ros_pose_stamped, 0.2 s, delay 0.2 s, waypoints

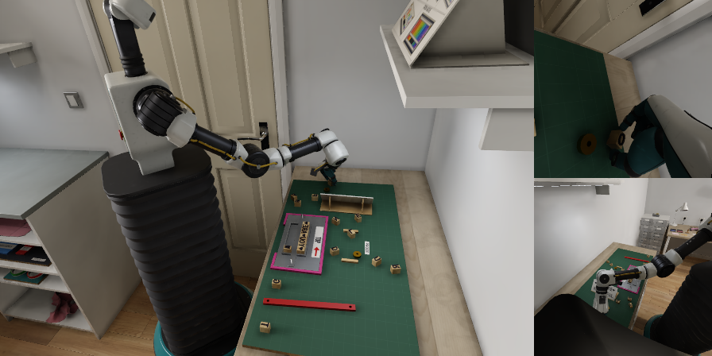R 620 -146 35, 34 0 -94, 1 100 0, 18, tips 15 24 124, 15 70 126, 7 43 74, -10 40 66, -22 39 59. Base. Camera -90 -1103 789, 34 78 -52, 89 -45 -9
pose: {position: {x: 0.6201, y: -0.1460, z: 0.0352}, orientation: {x: 0.004, y: 0.985, z: 0.000, w: 0.175}}
gripper: {position: 0.0175}
thumb: {thumb_x: 0.0149, thumb_y: 0.0242, thumb_z: 0.1239}
index: {index_x: 0.0154, index_y: 0.0700, index_z: 0.1257}
middle: {middle_x: 0.0066, middle_y: 0.0433, middle_z: 0.0742}
ring: {ring_x: -0.0097, ring_y: 0.0403, ring_z: 0.0659}
little: {little_x: -0.0217, little_y: 0.0393, little_z: 0.0591}
base: {forward: 0.0000, left: 0.0000, turn_left: 0.000}

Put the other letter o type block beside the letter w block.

pose: {position: {x: 0.6201, y: -0.1458, z: 0.0354}, orientation: {x: 0.006, y: 0.985, z: -0.001, w: 0.170}}
gripper: {position: 0.0107}
thumb: {thumb_x: 0.0149, thumb_y: 0.0282, thumb_z: 0.1249}
index: {index_x: 0.0154, index_y: 0.0640, index_z: 0.1257}
middle: {middle_x: 0.0066, middle_y: 0.0437, middle_z: 0.0735}
ring: {ring_x: -0.0098, ring_y: 0.0404, ring_z: 0.0659}
little: {little_x: -0.0217, little_y: 0.0395, little_z: 0.0582}
base: {forward: 0.0000, left: 0.0001, turn_left: 0.000}
